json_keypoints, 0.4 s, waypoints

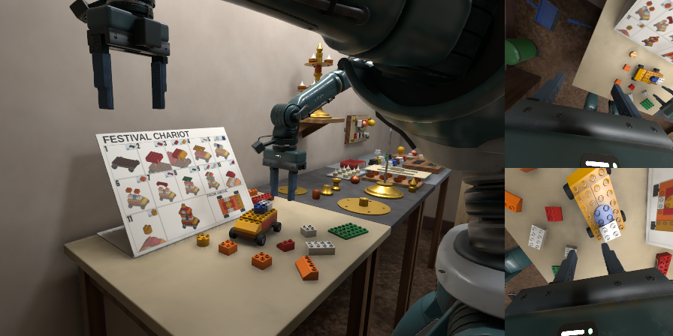R 413 -77 109, -1 0 -100, 100 -6 -1, 46. L 423 333 344, 1 0 -100, 19 -98 0, 88. Base. Camera -24 586 346, 62 -76 -21, -77 -64 3
{"right": {"points": [414.9, -77.5, 229.2, 380.3, -75.3, 109.7, 446.5, -79.5, 108.8]}, "left": {"points": [422.2, 332.4, 464.1, 433.6, 279.3, 344.2, 412.8, 385.7, 344.1]}, "base": [0.0, 0.0, 0.000]}

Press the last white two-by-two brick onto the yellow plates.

{"right": {"points": [343.7, -110.6, 193.9, 313.4, -94.1, 74.3, 370.8, -127.3, 73.6]}, "left": {"points": [421.8, 332.1, 464.2, 433.6, 278.9, 344.3, 412.7, 385.3, 344.1]}, "base": [0.2, 0.0, 0.000]}
